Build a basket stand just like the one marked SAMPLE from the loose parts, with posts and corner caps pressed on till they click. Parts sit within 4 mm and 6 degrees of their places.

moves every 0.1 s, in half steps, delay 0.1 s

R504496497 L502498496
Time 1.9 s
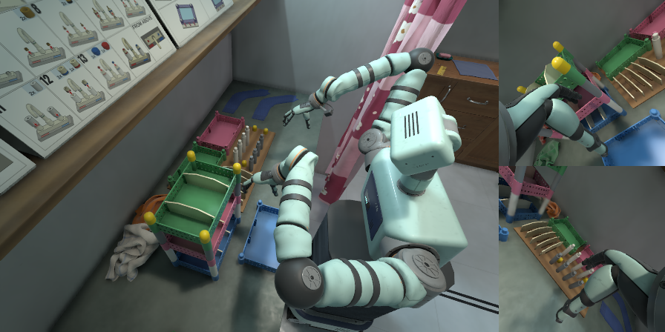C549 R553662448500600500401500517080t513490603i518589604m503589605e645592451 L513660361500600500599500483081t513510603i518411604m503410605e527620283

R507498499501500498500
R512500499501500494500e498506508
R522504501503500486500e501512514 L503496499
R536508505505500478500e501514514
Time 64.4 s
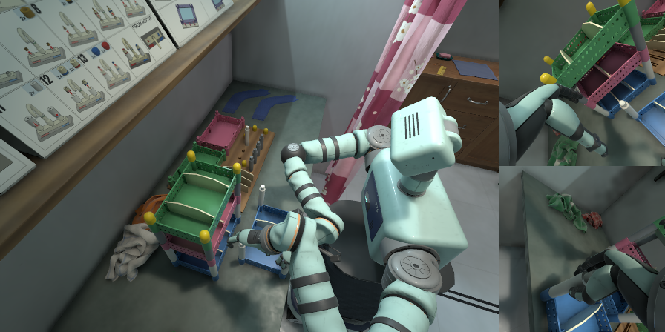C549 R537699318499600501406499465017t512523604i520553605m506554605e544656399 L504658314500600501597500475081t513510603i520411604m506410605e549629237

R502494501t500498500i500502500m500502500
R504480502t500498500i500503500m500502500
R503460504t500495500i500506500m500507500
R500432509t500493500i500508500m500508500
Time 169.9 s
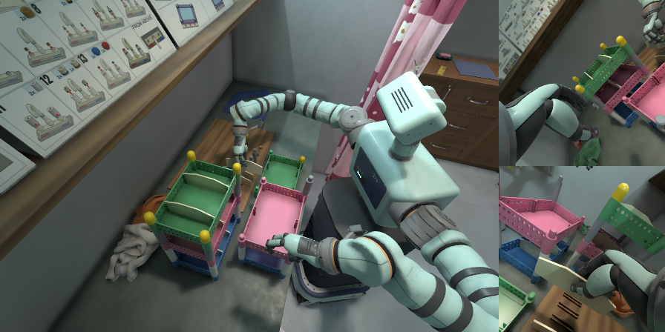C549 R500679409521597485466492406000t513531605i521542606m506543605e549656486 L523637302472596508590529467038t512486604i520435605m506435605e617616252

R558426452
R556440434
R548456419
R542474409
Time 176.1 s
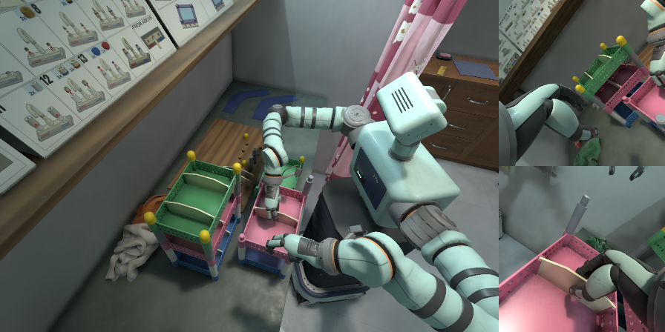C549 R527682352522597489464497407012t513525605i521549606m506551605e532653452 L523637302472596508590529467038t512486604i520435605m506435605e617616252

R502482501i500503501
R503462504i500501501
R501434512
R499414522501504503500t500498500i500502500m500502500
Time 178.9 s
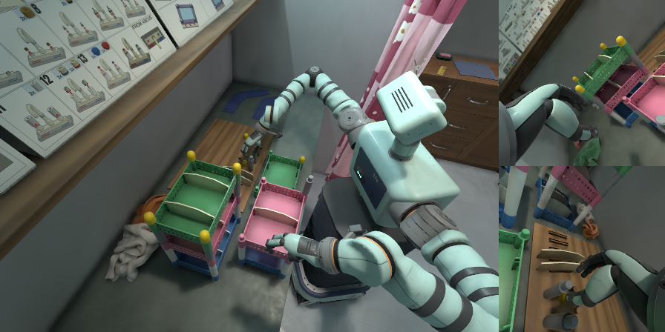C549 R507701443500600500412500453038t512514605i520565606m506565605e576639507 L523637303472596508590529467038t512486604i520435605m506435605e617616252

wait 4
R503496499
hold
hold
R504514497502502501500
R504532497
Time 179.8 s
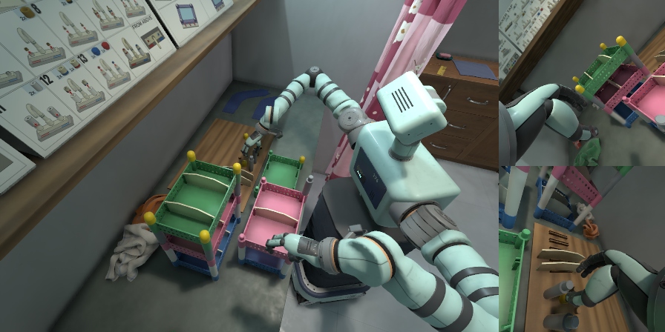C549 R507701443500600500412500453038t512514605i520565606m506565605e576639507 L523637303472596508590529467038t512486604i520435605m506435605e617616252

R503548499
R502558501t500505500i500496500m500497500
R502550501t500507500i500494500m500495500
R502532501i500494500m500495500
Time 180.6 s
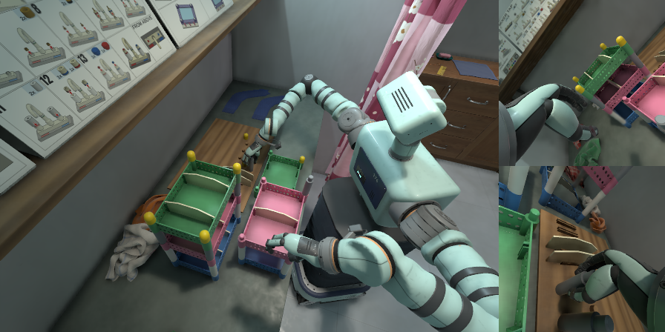C549 R507717443500600500411500454023t513522605i520557606m506558605e574648506 L523637303472596508590529467038t512486604i520435605m506435605e617616252

Rt500500499i500499500m500495500
Rt500504499i499497499m500499499
R503494499t501510497i499495498m500497498
R503480499t501515496i499493498m499496498
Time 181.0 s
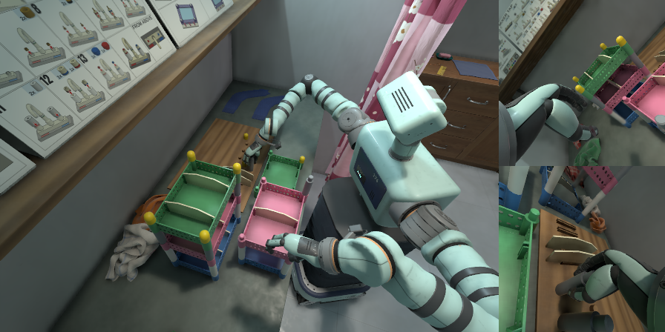C549 R507717443500600500411500454020t512522605i520554606m506554606e574648506 L523637302472596508590529467038t512486604i520435605m506435605e617616252

R501460498t501512497i499495498m499496498
R502432492
R506408480i499494498
R512402461t502511497
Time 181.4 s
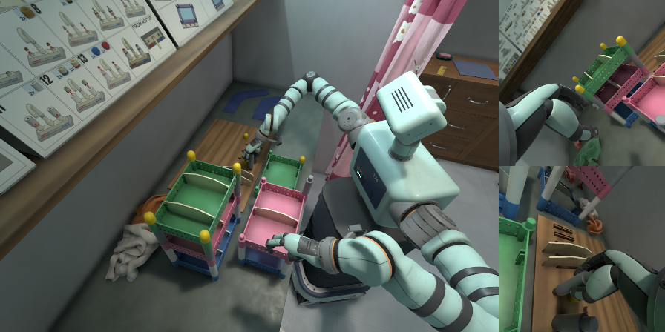C549 R507708442500600500411500454017t512524604i520554605m505555605e575643507 L523637303472596508590529467038t512486604i520435605m506435605e617616252

R514408444t502513496i499493498m500495498
R517418430500498500500t502514496i499492498e461488479
R519424422m500494498e450492471
R521428418498498499500e440494459
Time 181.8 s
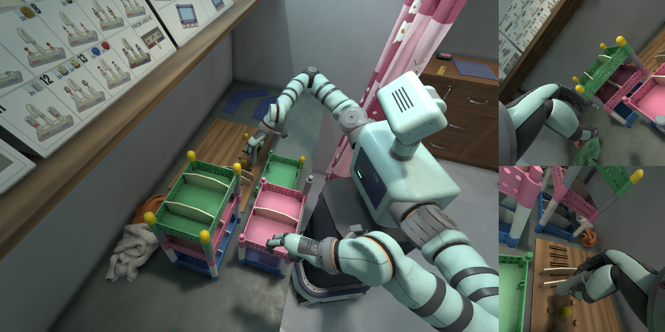C549 R510689430499600501411500454017t512525604i520554605m505555605e570638504 L523637303472596508590529467038t512486604i520435605m506435605e617616252

R522430417499496497500
R519428417
R519428417500498500500
R519430417
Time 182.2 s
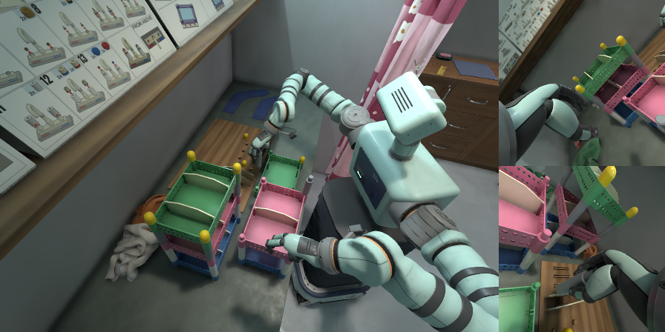C549 R514673412500600501412501452017t512524604i521553605m505555605e557635494 L523637302472596508590529467038t512486604i520435605m506435605e617616252

R519432415499498502500
R513438412
R504444407498498499500
R496456402498496499500
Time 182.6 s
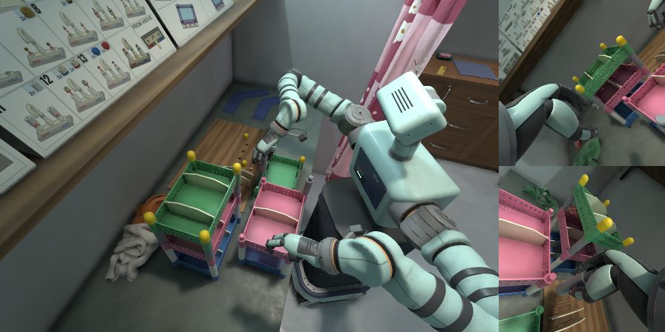C549 R517659393500600501413500451017t512524604i521553605m505555605e545627478 L523637302472596508590529467038t512486604i520435605m506435605e617616252

R487468398
R477482399499498502500
R470492400499498502500
R464498401497496501500
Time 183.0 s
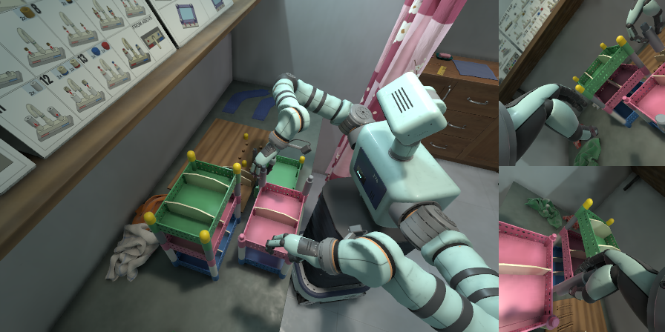C549 R514652370501600501414501449017t512524604i521553605m505555605e536622455 L523637302472596508590529467038t512486604i520435605m506435605e617616252

R462502402
R462504402496498503500
R462506402
R461508407498498504500
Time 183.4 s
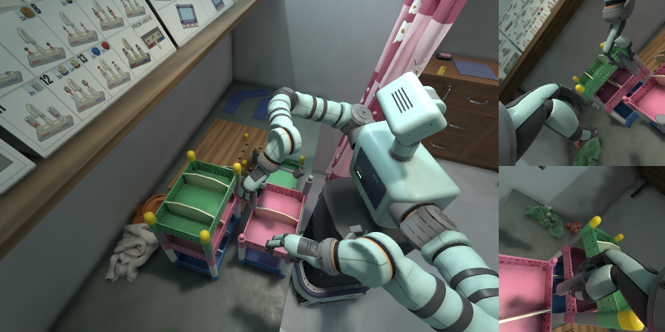C549 R506652347501600501415502448017t512524604i521553605m505555605e534623432 L523637302472596508590529467038t512486604i520435605m506435605e617616252

R466512420
R480522453496498503500
R493530487
R497522505
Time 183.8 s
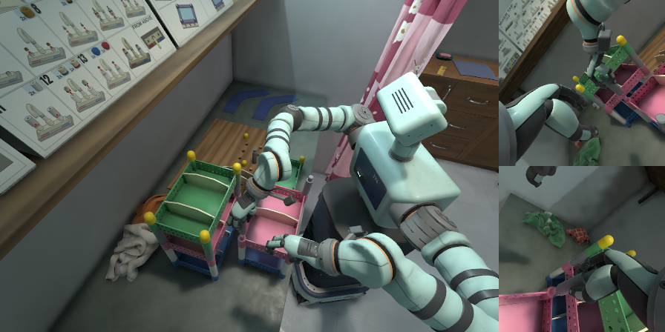C549 R499656330501600501416502447017t512524604i521553605m505555605e537627413 L523637302472596508590529467038t512486604i520435605m506435605e617616252

R499510506498500504500
R501504503
hold
hold
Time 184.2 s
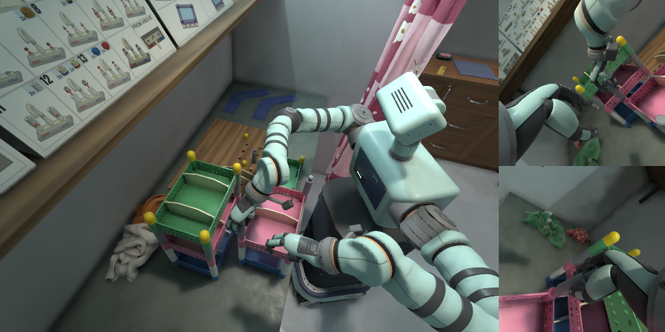C549 R498659330500600500416500446017t512524604i521553605m505555605e536629414 L523637302472596508590529467038t512486604i520435605m506435605e617616252

hold
hold
hold
R502496505
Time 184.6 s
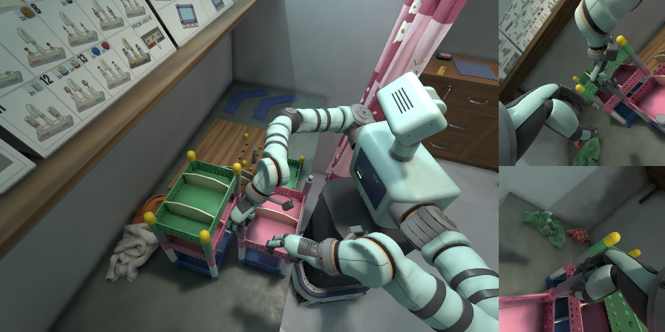C549 R498660330500600500416500446017t512524604i521553605m505555605e536629414 L523637302472596508590529467038t512486604i520435605m506435605e617616252

R502496508
hold
hold
hold
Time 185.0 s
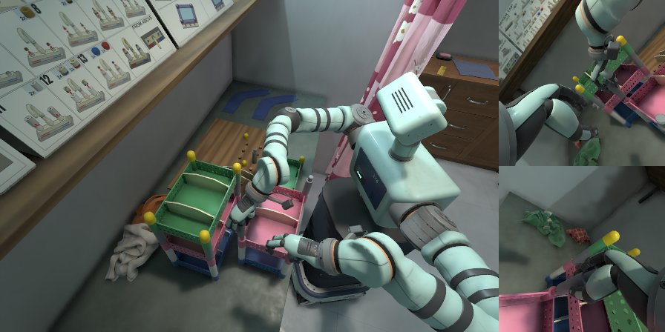C549 R498660330500600500416500446017t512524604i521553605m505555605e536629415 L523637302472596508590529467038t512486604i520435605m506435605e617616252

R504506505498500499500t502514496i498491497
R509516505
R507522504497500501500
R503526504
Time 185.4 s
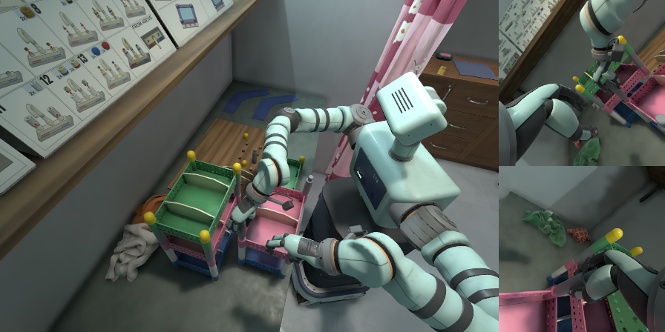C549 R499662331500600499416499446017t512524604i521553605m505555605e535630416 L523637302472596508590529467038t512486604i520435605m506435605e617616252

R503524504
R503520504
R504510502
hold
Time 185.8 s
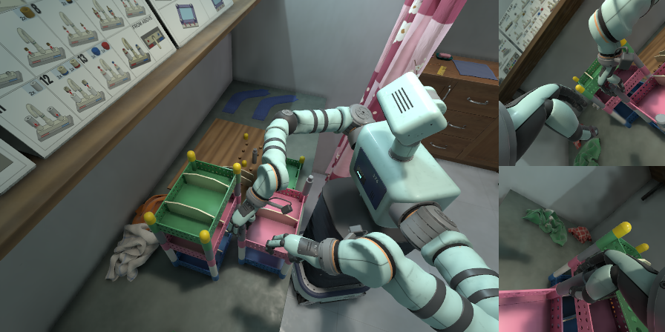C549 R499667331499600499416499446016t512525604i521553605m505555605e534634417 L523637302472596508590529467038t512486604i520435605m506435605e617616252

R503506504
hold
R503504504t501511497i498493498m500496499
R503500504t500504499i499497499m500498499
R503496504t500499500i500501500m500501500
Rt500498500m500501500
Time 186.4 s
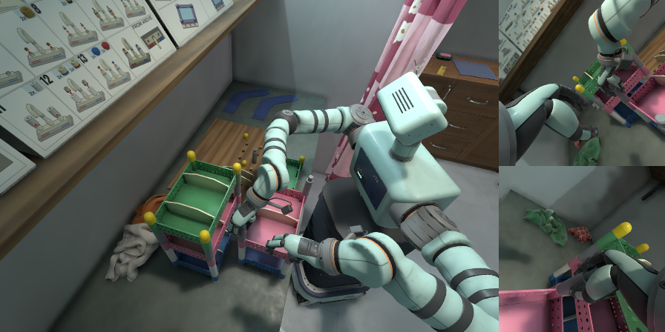C549 R499667331499600499416499446018t512524604i520554605m505555605e534634417 L523637302472596508590529467038t512486604i520435605m506435605e617616252

R503494504t500498500i500501500m500502500
R503480504t500498500i500502500m500502500
R503460504t500495500i500507500m500506500
R503432506t500492500i500510499m500507500
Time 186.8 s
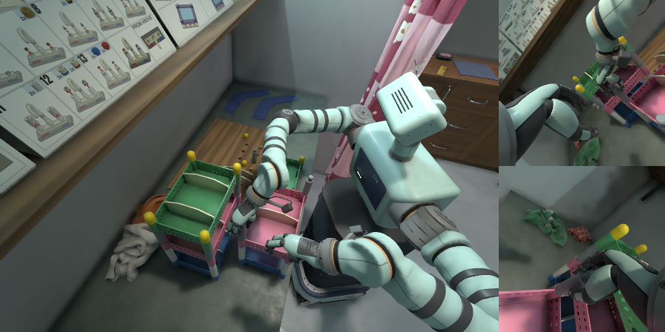C549 R499664331500600499416499446022t512522604i521557606m505558605e534633417 L523637302472596508590529467038t512486604i520435605m506435605e617616252

R508410515i499508499
R519414540500504500500i499504500
R531426569500506500500
R536438585501506498500t501499500
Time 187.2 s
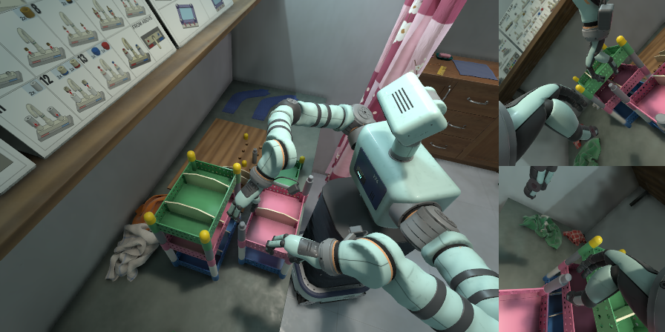C549 R502647336499600499415499448037t512515604i520565605m505564605e536624419 L523637302472596508590529467038t512486604i520435605m506435605e617616252

R538444591501508498500i500499500
R535454596501508498500
R530464600501508498500
R519484603501510498500
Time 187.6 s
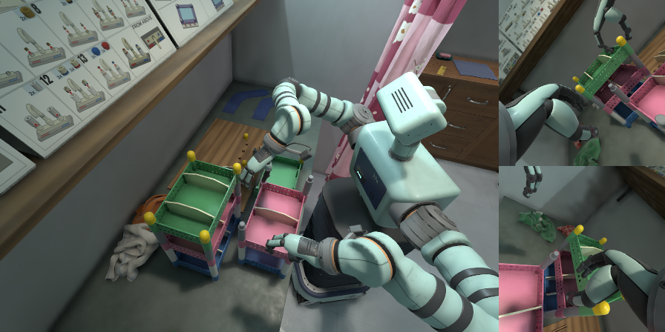C549 R509637357499600498412498453037t513514604i520565605m505564605e536615438 L523637302472596508590529467038t512486604i520435605m506435605e617616252

R507506606504510497500
R495528602504510497500
R487546597502508496500
R480556592501508498500e510550578
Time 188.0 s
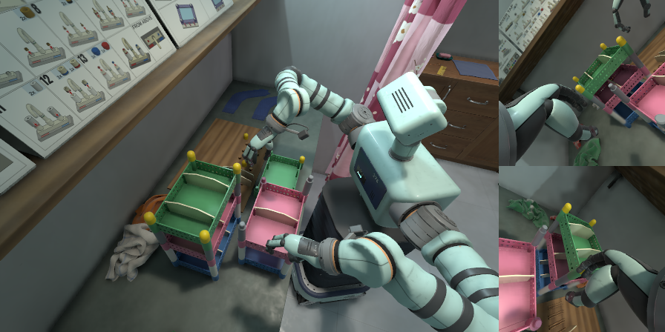C549 R510640378499600499409499459037t513514604i520565605m505564605e540615458 L523637302472596508590529467038t512486604i520435605m506435605e617616252

R478560588501508498500
R477560585501508498500
R477560585503508499500
R477560585503508499500
